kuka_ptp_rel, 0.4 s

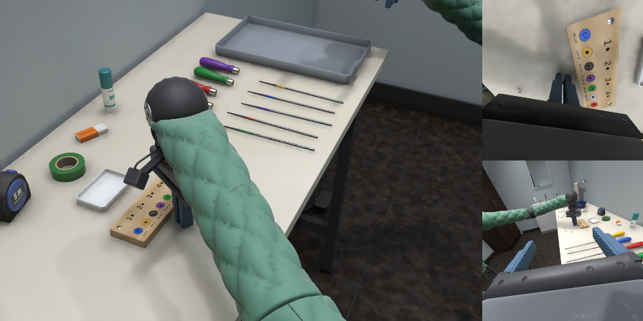R joints 41 47 -24 115 124 -55 135, 704 -163 224, 9 99 -7, 100 -9 2, 110. L joints 69 51 -63 96 -102 102 101, 821 356 12, 0 0 -100, 87 -49 0, 5. Torso joints 493. Camera 464 927 647, 33 -72 -61, -91 -42 1

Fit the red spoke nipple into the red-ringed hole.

L: PTP_REL {A1 1.42, A2 -0.47, A3 -0.32, A4 0.43, A5 -0.97, A6 1.29, A7 -0.78}
L: GRIP(0.0)
